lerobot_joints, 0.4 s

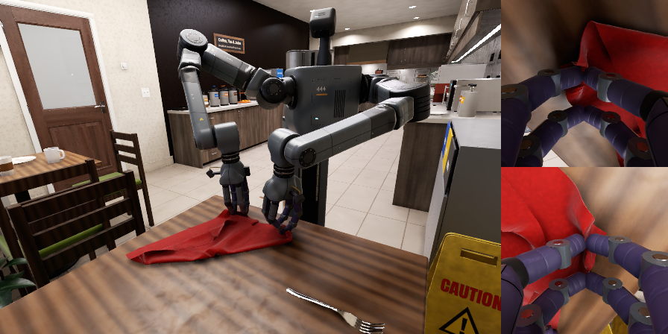R joints 22 127 -61 131 -73 42 24, 316 -415 781, 3 9 -100, -95 32 0, 0, tips 22 -7 176, 22 11 176, -22 7 176, -22 -5 176. L joints 85 -14 -103 63 -82 77 0, 436 -299 773, -10 -3 -99, 25 -97 0, 0, tips 22 7 176, 22 -11 176, -22 -6 177, -22 6 177. Torso joints 546. Camera 1090 -485 1194, -94 14 -32, 16 99 -4
{"right_j1.pos": 22.0, "right_j2.pos": 126.9, "right_j3.pos": -60.6, "right_j4.pos": 131.3, "right_j5.pos": -73.2, "right_j6.pos": 41.8, "right_j7.pos": 24.4, "right_grip.pos": 0, "right_thumb_x.pos": 22.1, "right_thumb_y.pos": -7.2, "right_thumb_z.pos": 176.3, "right_index_x.pos": 22.1, "right_index_y.pos": 10.6, "right_index_z.pos": 176.3, "right_middle_x.pos": -22.1, "right_middle_y.pos": 6.8, "right_middle_z.pos": 176.5, "right_ring_x.pos": -22.1, "right_ring_y.pos": -5.4, "right_ring_z.pos": 176.5, "left_j1.pos": 85.3, "left_j2.pos": -13.7, "left_j3.pos": -103.1, "left_j4.pos": 62.8, "left_j5.pos": -82.4, "left_j6.pos": 77.2, "left_j7.pos": 0.0, "left_grip.pos": 0, "left_thumb_x.pos": 22.2, "left_thumb_y.pos": 7.0, "left_thumb_z.pos": 176.3, "left_index_x.pos": 22.1, "left_index_y.pos": -10.5, "left_index_z.pos": 176.5, "left_middle_x.pos": -22.1, "left_middle_y.pos": -6.0, "left_middle_z.pos": 176.9, "left_ring_x.pos": -22.1, "left_ring_y.pos": 6.1, "left_ring_z.pos": 176.9, "t1.pos": 546.1}

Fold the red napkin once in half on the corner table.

{"right_j1.pos": 25.6, "right_j2.pos": 129.8, "right_j3.pos": -66.1, "right_j4.pos": 128.7, "right_j5.pos": -70.9, "right_j6.pos": 42.9, "right_j7.pos": 8.1, "right_grip.pos": 0, "right_thumb_x.pos": 22.1, "right_thumb_y.pos": 24.1, "right_thumb_z.pos": 157.6, "right_index_x.pos": 22.1, "right_index_y.pos": -33.5, "right_index_z.pos": 148.3, "right_middle_x.pos": -22.1, "right_middle_y.pos": -36.5, "right_middle_z.pos": 147.1, "right_ring_x.pos": -22.1, "right_ring_y.pos": 37.4, "right_ring_z.pos": 146.5, "left_j1.pos": 86.0, "left_j2.pos": -13.5, "left_j3.pos": -102.8, "left_j4.pos": 63.4, "left_j5.pos": -82.4, "left_j6.pos": 77.5, "left_j7.pos": 0.5, "left_grip.pos": 0, "left_thumb_x.pos": 22.2, "left_thumb_y.pos": -18.5, "left_thumb_z.pos": 161.8, "left_index_x.pos": 22.1, "left_index_y.pos": 27.0, "left_index_z.pos": 154.4, "left_middle_x.pos": -22.1, "left_middle_y.pos": 31.5, "left_middle_z.pos": 152.9, "left_ring_x.pos": -22.1, "left_ring_y.pos": -31.4, "left_ring_z.pos": 152.9, "t1.pos": 546.3}
